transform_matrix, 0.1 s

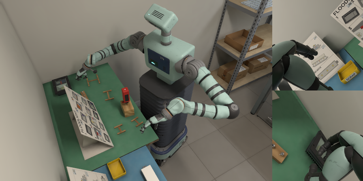R 445 -465 123, -2 -20 -98, 94 -33 5, 10, tips 14 22 90, 15 55 92, 5 36 62. L 463 266 232, 43 -12 -89, -86 23 -45, 81, tips 13 10 103, 18 -89 104, 3 -89 105. Base. Camera 917 692 1165, -46 -53 -71, -72 69 -4
right matrix: 0.338 0.941 -0.017 0.445 0.921 -0.334 -0.200 -0.465 -0.194 0.052 -0.980 0.123; gripper: 0.010; thumb: 0.014 0.022 0.090; index: 0.015 0.055 0.092; middle: 0.005 0.036 0.062
left matrix: -0.260 -0.862 0.435 0.463 -0.966 0.229 -0.123 0.266 0.007 -0.452 -0.892 0.232; gripper: 0.081; thumb: 0.013 0.010 0.103; index: 0.018 -0.089 0.104; middle: 0.003 -0.089 0.105
base: 0.000 0.000 0.000

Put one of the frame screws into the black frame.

right matrix: 0.337 0.941 -0.018 0.445 0.921 -0.334 -0.200 -0.465 -0.194 0.051 -0.980 0.123; gripper: 0.006; thumb: 0.015 0.025 0.090; index: 0.015 0.052 0.090
left matrix: -0.260 -0.862 0.435 0.463 -0.966 0.229 -0.123 0.266 0.006 -0.452 -0.892 0.232
base: 0.000 0.000 0.002
